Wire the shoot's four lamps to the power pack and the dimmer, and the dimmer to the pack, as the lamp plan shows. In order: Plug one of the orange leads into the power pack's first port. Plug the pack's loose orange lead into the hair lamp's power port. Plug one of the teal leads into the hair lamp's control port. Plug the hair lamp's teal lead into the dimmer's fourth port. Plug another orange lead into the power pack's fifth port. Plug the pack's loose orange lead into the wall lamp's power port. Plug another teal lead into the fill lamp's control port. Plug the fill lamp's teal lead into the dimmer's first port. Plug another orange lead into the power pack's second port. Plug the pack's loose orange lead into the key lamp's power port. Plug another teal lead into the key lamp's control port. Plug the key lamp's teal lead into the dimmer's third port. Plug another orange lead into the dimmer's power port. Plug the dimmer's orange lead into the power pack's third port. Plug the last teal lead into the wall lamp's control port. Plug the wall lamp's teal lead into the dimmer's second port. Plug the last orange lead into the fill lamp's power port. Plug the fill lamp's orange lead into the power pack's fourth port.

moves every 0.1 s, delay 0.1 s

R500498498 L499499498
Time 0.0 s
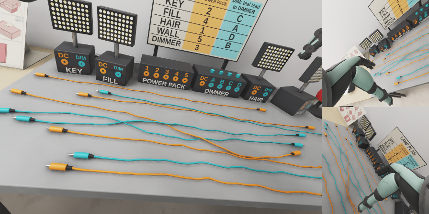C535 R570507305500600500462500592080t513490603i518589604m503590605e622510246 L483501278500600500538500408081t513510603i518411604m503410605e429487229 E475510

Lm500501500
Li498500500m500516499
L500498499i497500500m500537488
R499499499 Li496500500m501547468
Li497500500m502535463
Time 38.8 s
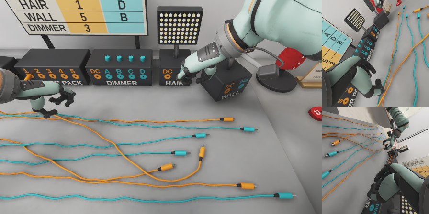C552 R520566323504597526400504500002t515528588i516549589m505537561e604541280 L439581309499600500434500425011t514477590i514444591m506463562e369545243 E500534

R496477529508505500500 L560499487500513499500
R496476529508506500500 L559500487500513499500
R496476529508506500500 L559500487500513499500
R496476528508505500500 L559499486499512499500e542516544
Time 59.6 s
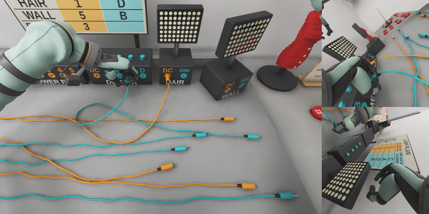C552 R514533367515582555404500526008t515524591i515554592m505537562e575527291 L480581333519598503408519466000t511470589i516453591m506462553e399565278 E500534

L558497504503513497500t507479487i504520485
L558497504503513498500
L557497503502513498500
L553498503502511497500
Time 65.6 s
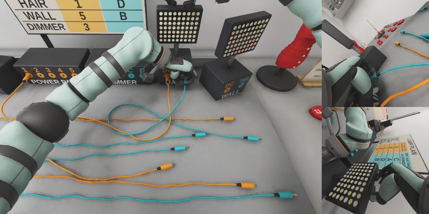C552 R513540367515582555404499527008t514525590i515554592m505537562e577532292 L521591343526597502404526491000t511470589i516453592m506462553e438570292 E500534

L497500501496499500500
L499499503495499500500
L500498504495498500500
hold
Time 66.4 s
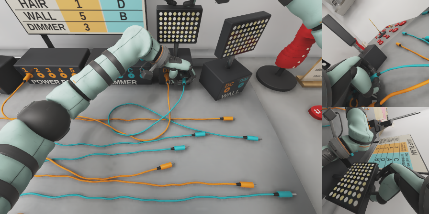C552 R513540368515582556404499527008t514525590i514554592m505537562e577532293 L520591344526597496404525487000t512470590i516453591m506462553e439569292 E500534

Rt504497502 L499499498
L498500497
L497500496
hold
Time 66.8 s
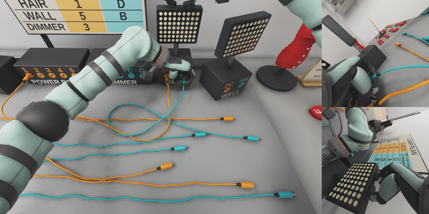C552 R513540367515582555404499527008t515525590i515554592m505537562e577532292 L520591343526597496404525487000t511470589i516453591m506462553e438569292 E500534

hold
hold
hold
L499499501
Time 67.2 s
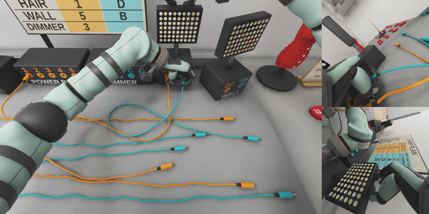C552 R513540367515582555404499527008t515525590i515554592m505537562e577532292 L520591343526597496404525487000t511470589i516453591m506462553e437569292 E500534

L498499503499501499500
L498499505
L499499505
Ri500504501
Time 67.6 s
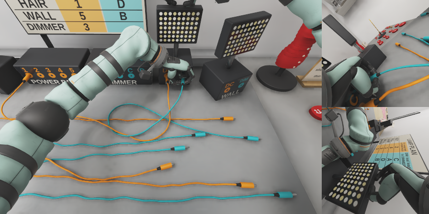C552 R513540367515582555404499527008t515525590i515554592m505537562e577532292 L519591344526596495404525487000t511470589i516453591m506462553e438569292 E500534

hold
Rt504498501
hold
Ri499502502 L499499501
Rt501501500i500499500 L499499503
Rt501505499i501495499m500500498 L499499505
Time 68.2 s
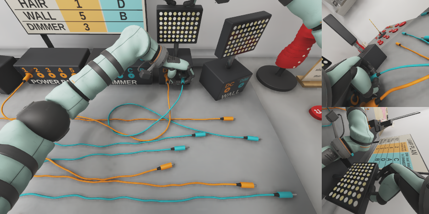C552 R513540367515582555404499527009t514524590i515555591m505537562e577532292 L519591344526596495404526487000t512470589i516453591m506462553e439569292 E500534

Rt501509497i501492497m500500497 L498499506
L498500507
Rt501505499m500500497 L498500508
Rt500499501i500499501 L497500509499499500500t505479487i504520485
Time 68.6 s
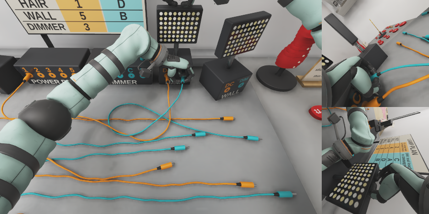C552 R513541368515582555404499527000t515531587i516549588m505537560e577532293 L519591346527596495404526488000t513470590i516453591m506462553e440568293 E500534

Rt500497502i500501502m500500497 L497500510
Rt500495502i499503502 L496500511
Rt500495502m500500498
Rt500495502i499504502
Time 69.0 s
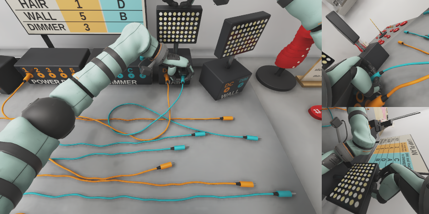C552 R513541368515582556404499527000t515531588i516548588m505537556e577532293 L519591348527596495404526488000t514470590i516453592m506463553e442567293 E500534

Rm500500501
Ri499504502m500500502
Rt500496502m500500503 Lt503484491i503517489
Rm500500503 L498500502499500500500t501494498i501507497
Ri499503502 L500500498500500500500t500501500i500501500
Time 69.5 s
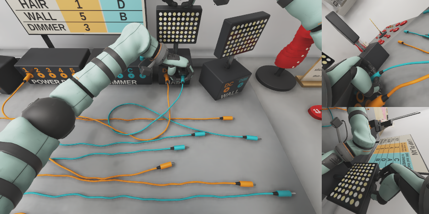C552 R513541368515582556404499527002t514528588i515551589m505537558e577532293 L519591349527596495404526488000t514470590i516452592m506463553e442567294 E500534

Rm500500502 L500499498t500501500i500499500
Rt501498502 L499499498t500502500i500499499
Lt500502500i500499499
Rm500500501 Lt500505501i499495499m500500501
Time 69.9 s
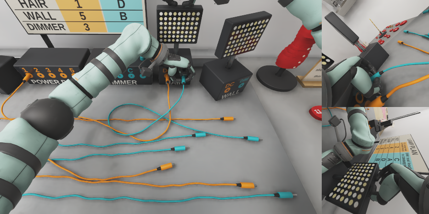C552 R513541367515582555404499527004t514527588i515551589m505536560e577532292 L520591347527596496404526488003t514472590i516450594m506463553e441567292 E500534

Lt500504500i499495498m500501505
Lt501502500i499497498m500500505
Lt501499500i500500499m500500505
L500499499i500501500m499500505
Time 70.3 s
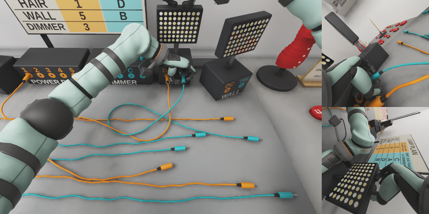C552 R513541367515582555404499527004t514527588i515551589m505536561e577532292 L520591347527596496404526488009t514476590i515445591m506463557e441567292 E500534

R500506500 L501500495
R500508500 L503501491t500498500i500502500m500500503
L502501493t500496500i500505500
hold
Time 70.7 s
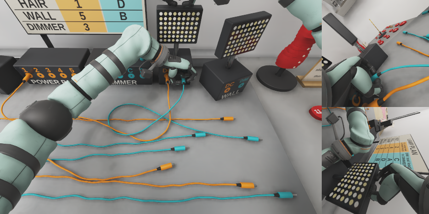C552 R513541367515582556404499527004t513527588i515551589m505536561e578532292 L520592345526596496404526488007t514475591i515446591m505463562e440569292 E500534

R500508501 L500499499i500505500
Lt500503500i500501500
Lt501494496i501507496m500500499
Lt502485491i503514490m500500497
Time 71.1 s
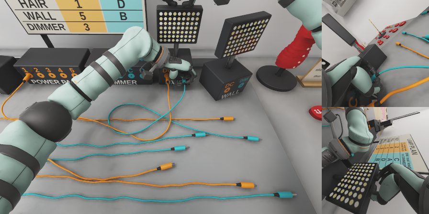C552 R513541367514582556404499527004t513527588i515551589m505536561e578532292 L521592345527596496404526488004t514473591i515450592m506463562e440569292 E500534

Lt503479487i504518487
Lt502485492i503513492m500500497
Rm500500499 Lt501489495i502510496m500500497
Rt501498502 Lt501488494i502510495m500500498
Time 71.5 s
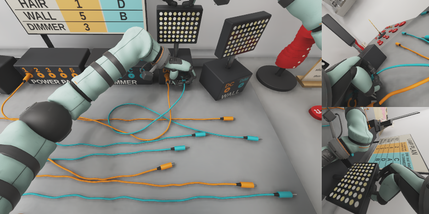C552 R513541368514582556404499527004t513528588i515552589m505536561e577532293 L521592344527596496404526488000t516468588i516456588m506463559e440569292 E500534

Lt502486492i503512493m500500497
Lt502484490i503514490
Lt503481488i504516488m500500498
L498498504t502482489i503515489m500500498
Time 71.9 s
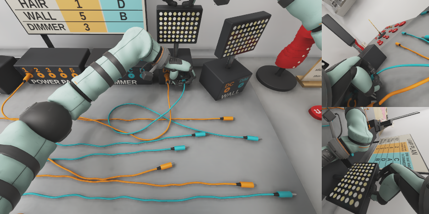C552 R513541368514582556404499527003t513528588i515552589m505536560e577532293 L521592344526596496404526488000t516467588i516458589m506463556e440569292 E500534

L498496506t502481488i504516489
L498496507i504516488m500499498
L497497508t502479486i504517486
L496497510t502478485i504517485
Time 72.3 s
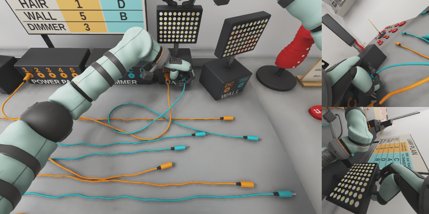C552 R513541368515582556404499527004t513528589i515552589m505536560e577533293 L521592345527596496404526488000t516467590i517459590m506463553e440569293 E500534

Rm500500501 L496497511
R499501502500500500500 L499500501i504518484
L499499501
L499498502
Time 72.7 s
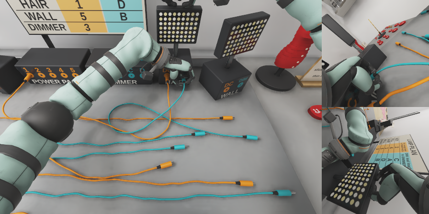C552 R513541368514582556404499527004t513527589i515553590m505536561e577533293 L521592345527596497404526488000t517466590i517459591m506462553e440570293 E500534

Lt502478484
hold
Lt502478483
L499495498i505519482
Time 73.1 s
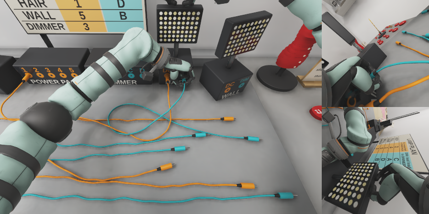C552 R513540367514582556404499527005t513527589i515552590m505536561e578532292 L521593344526596496404526488000t517465591i516459591m506462552e440569291 E500534

Rt501498501 L499495494
L499493489
L498488484t500487492i502510492m500500501
L499482478t502479484i505518483
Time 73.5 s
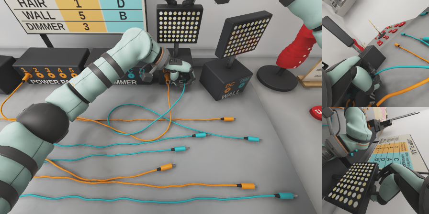C552 R513540367514582556404499527005t513526589i515552590m505536561e578532291 L521591341526596496404526488000t516465591i516459591m506462552e438570291 E500534

L501478467501501502500t503478483i505519482
L503480457501502505500
L504491451501503507500
Rt501499501 L505503448501504508500m500500499
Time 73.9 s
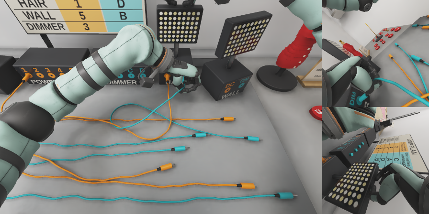C552 R513540367514582556404499527006t513526589i515553590m505536561e578532292 L521583326522598497403521490000t516465591i516459592m506462553e431568291 E500534

L505508446500504508500
Rt501500501 L505508446500505509500
Rm500500499 L505508446501505509500
Rt501499501 L505509448501504508500
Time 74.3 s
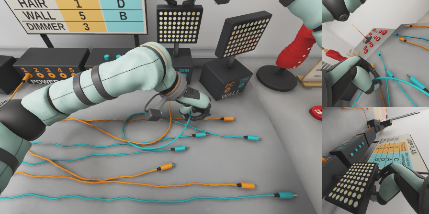C552 R513540367514582556404499527006t513526589i515553590m505536561e578532292 L523587302509600499400509496000t516465591i516459592m506462552e427567291 E500534

R500502500 L504512458501503507500
L502516471500502505500
Rm500500501 L501518484
L501518494
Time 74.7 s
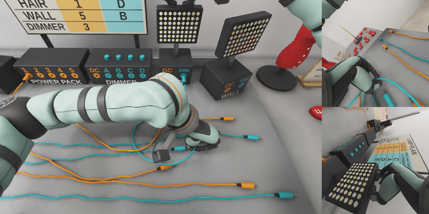C552 R513540367514582556404499527005t514526589i515553590m505536560e577532292 L524593287500600500400500500000t516465591i516459592m506462552e430566292 E500534

L500515499
L499510500
hold
L500500500
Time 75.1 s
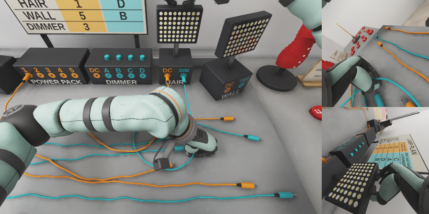C552 R513540367514582556404499527006t514526589i515553590m505536561e578532292 L524600286500600500400500500000t516465591i516459591m506462552e430570290 E500534

hold
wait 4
L500501500500501501500
L500503500t502479483
Lt501486490i503511490m500500502
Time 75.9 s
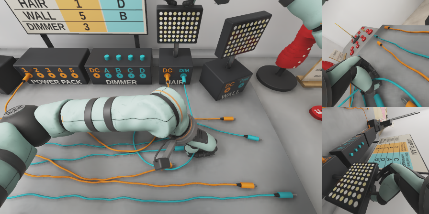C552 R513540367514582556404499527006t514526589i515553590m505536561e578532292 L525600286500600500400500501000t516465591i516459591m506462552e430571290 E500534

L500500500501500500500t498503498i499493498m500501506
Lt497518500i498481500
Lt497519501i497480501m499501507
Lt499515501i498485501
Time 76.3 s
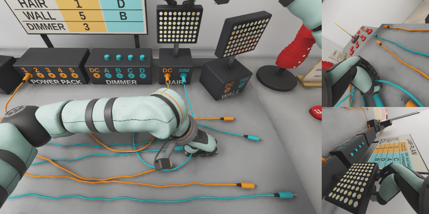C552 R513540367514582556404499527006t514526589i515553590m505536561e577532292 L525601286500600500400500501007t514474590i515447591m506463558e430571290 E500534

Lt499507500m500500504
hold
hold
hold
R500499500 L500491499
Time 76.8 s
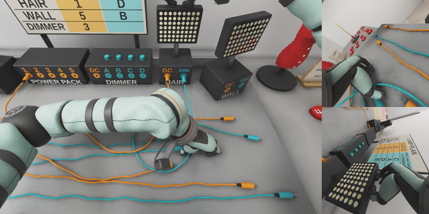C552 R513540367514582556404499527006t514526589i515553590m505536561e577532292 L525601286500600500400500501022t513485591i513437591m505463563e430571290 E500534

R500495500 L500483500t500497500i500503500e501494502
R500491499 L500477502t501495500i501505500
R500488497i500501501m500500502 L500472503
R500486497t500499500 L500471508500499499500t501497500i501505501
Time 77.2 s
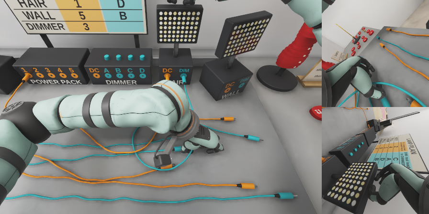C552 R513539367514582555404499527007t514525590i515554591m505536561e577531291 L525595286500600500400500501019t513483591i514439591m505463563e431567291 E500534

R500486498 L500476512
R500490499499500499500 L499493508t500498500i500502500
R500493500 L499508503t500498500
R499496500500500499500 L500508500t500501499i500502499
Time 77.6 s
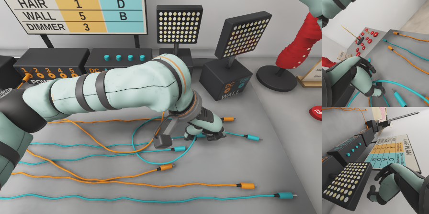C552 R513534367515582555404500527008t514525590i515554592m505536563e575528292 L525587291500600500400500500013t514479591i515444592m505463563e431561293 E500534

Lt500496498i501508497m500500498
R500498498 Lt500500499i500501500m499500500
Lt501494499i501504499m500500498
Lt500500501i499496501m500500501
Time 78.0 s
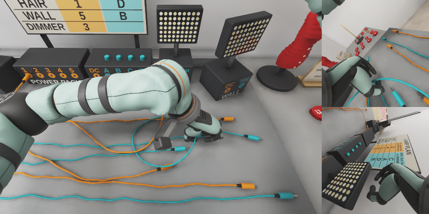C552 R513533367516582555404500527008t514525590i515554592m505536563e574527291 L525589291500600500400500500008t514477589i515448590m505463562e431563292 E500534

hold
hold
hold
hold
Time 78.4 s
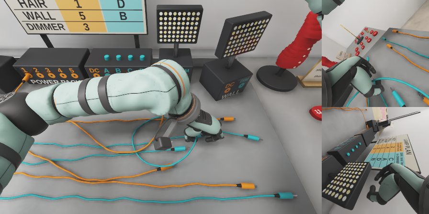C552 R513533367516582555404500527008t514525590i515554592m505536563e574527291 L525589291500600500400500500010t514476590i514445591m505463562e431563292 E500534

L500499498
hold
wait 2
L499498510
L499499522499501501500
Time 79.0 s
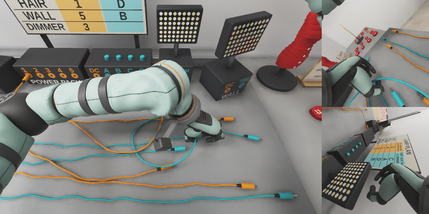C552 R513533367516582555404500527008t514525590i515554592m505536563e574527291 L525589291500600500400500500010t514477590i514444591m505463562e431563292 E500534

L499499525
L499499522
L499499513
hold
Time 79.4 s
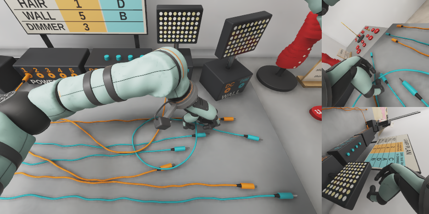C552 R513533367516582555404500527008t514525590i515554592m505536563e574527291 L525589301500600499400500501010t514477590i514444591m505463562e432563292 E500534

L500498500
hold
hold
hold
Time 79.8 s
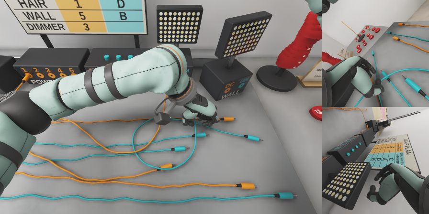C552 R513533367516582555404500527008t514525590i515554592m505536563e575527291 L525589302500600499400500501010t514477590i514444591m505463562e432562293 E500534

hold
L499497506500500498500
R500498498 L499494515501500497500t500497499i500503499m500500499
L499492523501500495500t500499500i500501500m499500500
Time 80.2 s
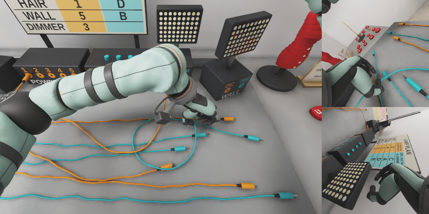C552 R513533367516582555404500527008t514525590i515554592m505536563e574527291 L525589303501600499400501501010t514477590i514444591m505463562e432563293 E500534

R500498499 L499491530500500493500t501496499i501503499m500500499
L498489538500500491500t501493497i501506497m500500497
R499497498 L498488543501500490500t500501501i500500501m500500501
L498488543501499490500
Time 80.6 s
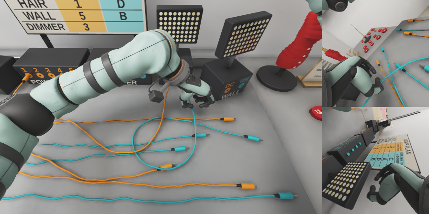C552 R513533367516582555404500527008t514525590i515554592m505536563e574527291 L524585317511599499401511501004t515472589i515448590m505463561e433564292 E500534

L498489540501499491500m500500502
L499491530501500493500
L499493520501499495500t500501500
L499496510
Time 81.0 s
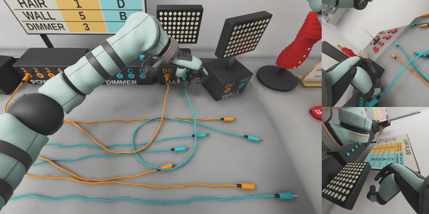C552 R513533367516582555404500527008t514525590i515554592m505536563e574527291 L524581334524597499403524501008t514475591i515446592m505464562e438564293 E500534

hold
L500498498501500500500
R500498499 L500498498
hold
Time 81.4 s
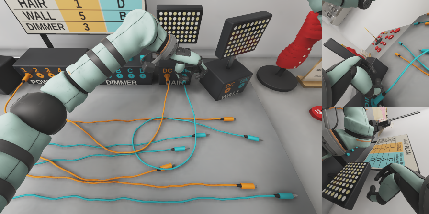C552 R513533367516582555404500527008t514525590i515554592m505536563e574527291 L524580337526597500403526500008t514476591i515446592m505464562e439564293 E500534

hold
hold
R499503498 L496502491
R499508497500500501500 L491506486
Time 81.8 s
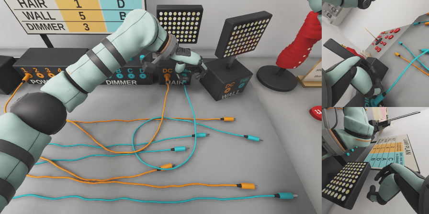C552 R513533367516582555404500527008t514525590i515554592m505536563e574527291 L524580337526597500403526500008t514476591i515446592m505464562e439564293 E500534

R499510498 L489508498
R499510498 L489508513
R500509499 L493510518
R500506499 L498511517
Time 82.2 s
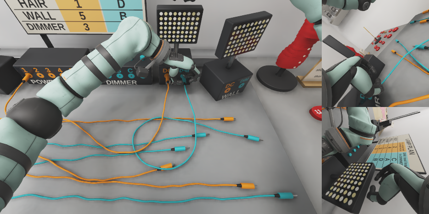C552 R513538367515582555404500527008t514525590i515554592m505536563e576530292 L520585339526597500403526500008t514476591i515446592m505464562e435567292 E500534

R500505498 L500509510500500500500
R500504498 L501508502
R500504498 L502508499
R500505498 L502507499
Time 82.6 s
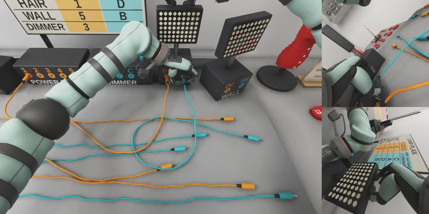C552 R513540367515582555404499527008t514525590i515554591m505536563e577532292 L520590343526597499403526501008t514476591i515446592m505464562e439567292 E500534

R500505499 L501504499
hold
R500505500500499499500t501499501
hold
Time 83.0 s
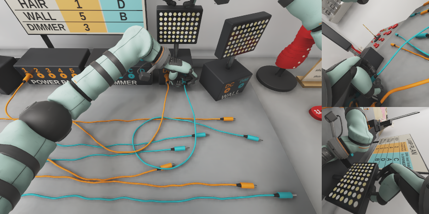C552 R513541367514582555404499527008t514525590i515554591m505536563e577532292 L521592343526597500403526500008t514476591i515446592m505464562e440569292 E500534

Rt502499501
Rt502499502
Ri500500502
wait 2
R500505500 Lt500495500i500505500
Rt503499502
Li500505500
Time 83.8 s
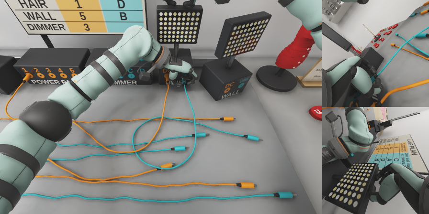C552 R513540367514582556403499526008t514525590i515554591m505536563e577532292 L521592343526597500403526500005t514473591i515448592m505464562e440569292 E500534

Li501505500
Ri500500502 Li501505500
Lt500498500i501505500
Lt500501499i500501499
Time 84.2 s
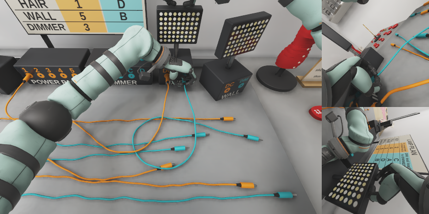C552 R513540367514582556403499526007t514525591i515554592m505536563e577532292 L521592343526597500403526500000t514471591i516454592m505464562e440569292 E500534

Rt504498501 Lt501492495i501508494m500500499
Lt502484490i503515489m500500497
Lt503479486i505519485
Ri500501501 Lt503480487m500500497
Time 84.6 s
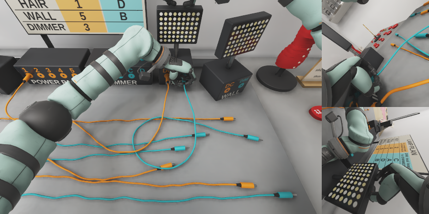C552 R513540367514582556403499526008t514524591i515554592m505536563e577532292 L521592343526597500403526500000t515469589i516456590m505464560e440569292 E500534

Lm500500497
Lt503481488
Lm500500497
Ri500501501 Li504518486
L500498501
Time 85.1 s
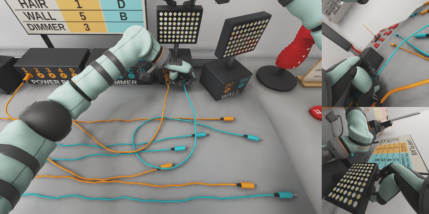C552 R513540367514582556403499526008t514525590i515554592m505536563e577532292 L521592343526597500403526500000t515468589i516456590m505463556e440569292 E500534

L500499502t503480488m500500498
Ri500502502 L500499504
Rt504498502 L499499505
L499499506i504519485m500499499
